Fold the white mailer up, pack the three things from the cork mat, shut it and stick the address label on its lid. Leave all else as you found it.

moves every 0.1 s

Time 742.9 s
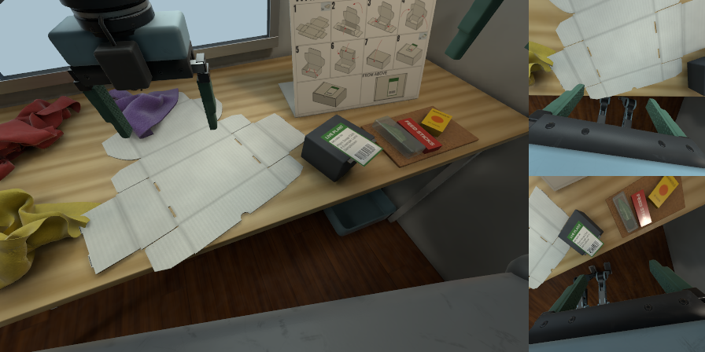C554 R579531323500600500599500513110e621486259 L468550307501600500599499514110e400507272

hold
R500497500 L500497500e501504503
R500491499e498489497 L500490500e501509506
R500483499e497481496 L500483499e502508507
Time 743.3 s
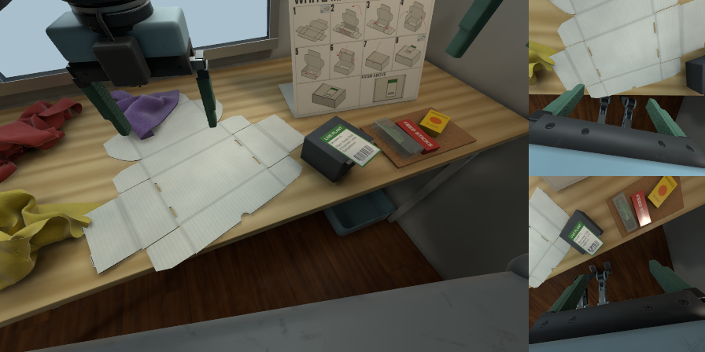C554 R579530323500600500599500513110e621486259 L468549308501600500599499514110e400511274

R500476500501500500500e496477496 L500477499501500500500e504502507
R500474500e496476497 L500475500e505497505
R500476500e497477498 L500477500e505493504
R500477500e497477498 L500477500e505490502
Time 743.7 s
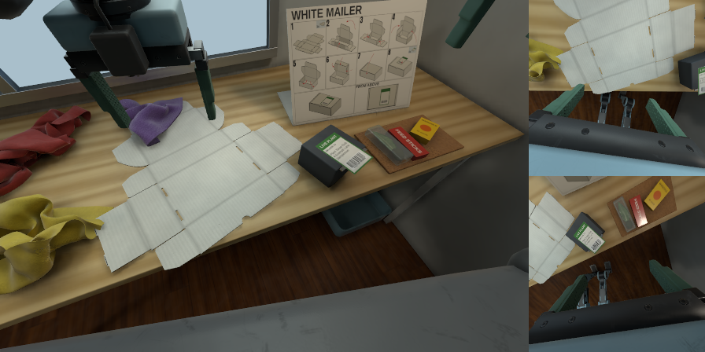C554 R579528326500600501599500513110e619485260 L468548310501600501599499514110e402519278

R500479500e497478498 L500479500e505490502
R500481500e498479498 L501481500e504490501
R500482500e498479499 L500482500e504490501
R500486501e498479500 L500485501e504492501
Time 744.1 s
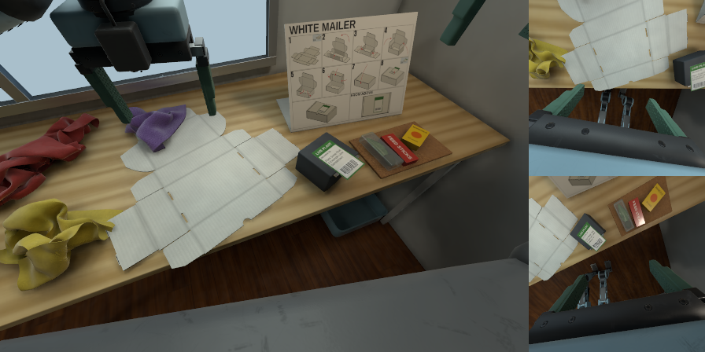C554 R578529328500600501599500513110e617485262 L467548313501600501599499515110e403524281

R500494501499500500500e499486501 L500494501499500500500e503499501
R500500501 Le503504502
hold
hold
